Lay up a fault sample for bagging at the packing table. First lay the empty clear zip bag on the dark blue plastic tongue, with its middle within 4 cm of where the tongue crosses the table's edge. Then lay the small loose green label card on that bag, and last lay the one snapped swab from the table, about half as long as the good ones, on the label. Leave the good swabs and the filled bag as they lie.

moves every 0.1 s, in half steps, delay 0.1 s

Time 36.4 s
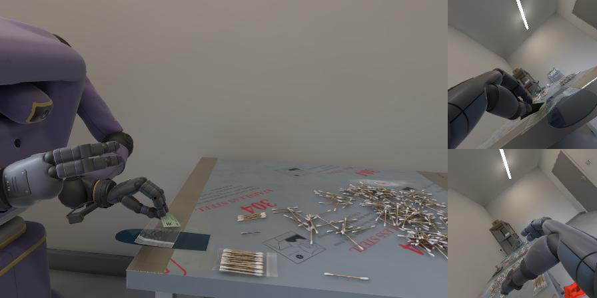C514 R455538364570499571568469433083t517489604i526592607m507592607e340572346 L472578411582556491444583506000t517468606i526457608m507457608e423564492

Lt500496499i500502499m500502499
L497496503t500502499i500495499m500495499
L495494502t500508499i500487499m500489499
L490492502t500510499i500486499m500487499
L486490502t500509500m500489500
L483486503t500505500m500494500
L479482503
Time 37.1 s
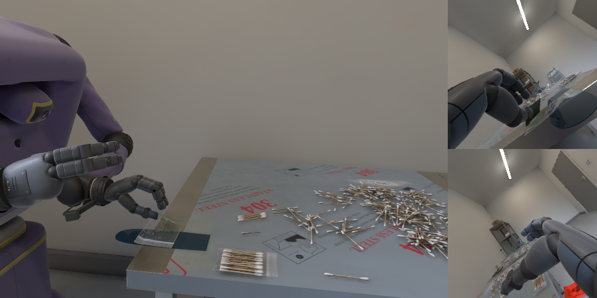C514 R455538364570499571568469433083t517489604i526592607m507592607e340572346 L470577411582556491444583506020t517477606i526442607m507442607e422564493

L476482504
L483488503
hold
hold
R514500509490498507500t500505501i500494500m500494500 L492480512
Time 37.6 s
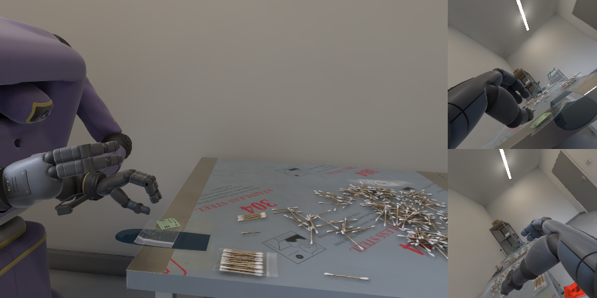C514 R455538364570500571568469433083t517489604i526592607m507592607e340572346 L467575412582556491444583506021t517478605i526442607m507442607e421565493

R530502516480496510500t500511501i500488500m500488500 L484462526e511492525
R540504523474496514500i500488500m500488500 L480450544501502503500e514490542
R546506525472494518500t500513500i500488500m500488500 L479446554501502507500e511488553
R547504526472494518500t500512500i500488500m500488500 L480446568502502510500e506486564
R546506524470494517500t500513500i500488500m500488500 L480448577503504512500e503480574
